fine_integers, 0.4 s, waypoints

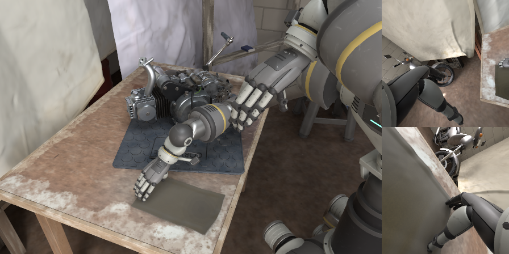R 592 -361 13, 17 -26 -95, 85 53 1, 81, tips 13 -11 103, 17 89 104, 3 90 105, -11 90 102, -24 87 86. L 469 -50 457, 0 0 -100, -100 0 0, 81, tips 13 10 103, 18 -89 104, 3 -90 105, -11 -90 102, -24 -88 86. Camera 749 296 739, -32 -74 -59, -92 40 0
59196,-36070,1337,13853,24977,-2106,8060,1278,-1066,10320,1740,8890,10428,290,8995,10526,-1059,9016,10204,-2360,8749,8597,46911,-5041,45688,22221,-22201,-13,8060,1263,1036,10329,1773,-8906,10425,334,-8956,10524,-1054,-9010,10210,-2359,-8791,8572

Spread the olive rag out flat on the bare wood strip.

65916,-35783,1371,13269,25272,-2082,8060,1295,-1046,10350,1841,8987,10430,287,9011,10524,-1058,8962,10248,-2357,8730,8581,46946,-5043,45686,22217,-22200,-18,8060,1263,1036,10330,1773,-8906,10425,334,-8956,10524,-1054,-9010,10210,-2359,-8791,8572
